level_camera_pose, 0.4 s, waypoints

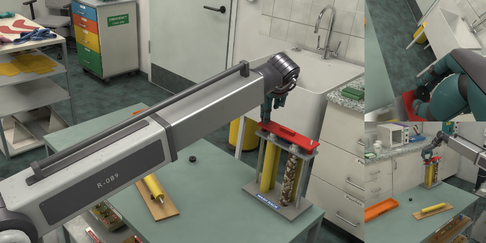R 271 544 1003, 1 100 -1, 16 1 99, 20, tips 15 30 122, 24 64 123, 6 65 122, -8 28 68, -17 30 59. Base. Camera 818, 1 49 87, 100 -2 0
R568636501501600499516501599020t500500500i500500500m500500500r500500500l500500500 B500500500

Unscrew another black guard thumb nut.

R568636501500600500477500597005t501515495i499492498m500493497r500501495l500501499
